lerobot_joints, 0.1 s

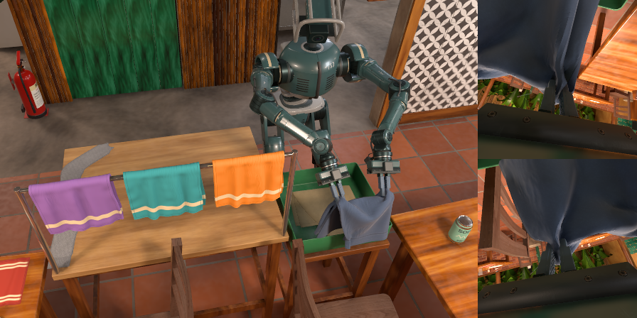R joints 104 19 -114 62 -105 38 -126, 749 -120 1012, 77 14 -62, -11 99 8, 10. L joints 98 12 -103 56 -113 44 -125, 748 56 1010, 77 -15 -63, 12 99 -9, 9. Torso joints 350. Base. Camera 1704 -739 2242, -70 17 -69, 22 97 1
{"right_j1.pos": 103.7, "right_j2.pos": 19.4, "right_j3.pos": -113.8, "right_j4.pos": 61.5, "right_j5.pos": -105.5, "right_j6.pos": 37.7, "right_j7.pos": -125.8, "right_grip.pos": 9, "left_j1.pos": 97.8, "left_j2.pos": 12.2, "left_j3.pos": -103.0, "left_j4.pos": 56.2, "left_j5.pos": -113.1, "left_j6.pos": 44.1, "left_j7.pos": -124.8, "left_grip.pos": 8, "t1.pos": 350.3, "forward.pos": 0.0, "left.pos": 0.0, "turn_left.pos": 0.0}

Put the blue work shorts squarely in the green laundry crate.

{"right_j1.pos": 101.8, "right_j2.pos": 20.0, "right_j3.pos": -115.3, "right_j4.pos": 63.5, "right_j5.pos": -111.1, "right_j6.pos": 35.2, "right_j7.pos": -120.1, "right_grip.pos": 5, "left_j1.pos": 95.8, "left_j2.pos": 12.8, "left_j3.pos": -104.5, "left_j4.pos": 57.9, "left_j5.pos": -117.3, "left_j6.pos": 41.9, "left_j7.pos": -120.9, "left_grip.pos": 5, "t1.pos": 350.5, "forward.pos": -0.3, "left.pos": 0.0, "turn_left.pos": 0.0}
